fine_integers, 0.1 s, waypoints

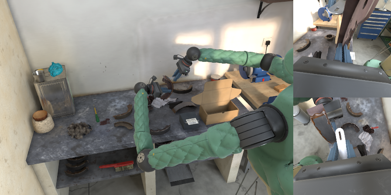R 824 190 409, 24 48 -85, 97 -19 17, 23. L 817 234 325, -7 -96 -28, -98 12 -17, 3. Base. Camera -414 845 1209, 78 -28 -57, -36 -93 -4
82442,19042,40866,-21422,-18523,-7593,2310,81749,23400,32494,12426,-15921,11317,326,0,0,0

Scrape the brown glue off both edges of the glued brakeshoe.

82017,22192,44898,-22380,-19384,-6266,50,81870,23407,32491,12531,-15781,11285,0,3,-2,-2
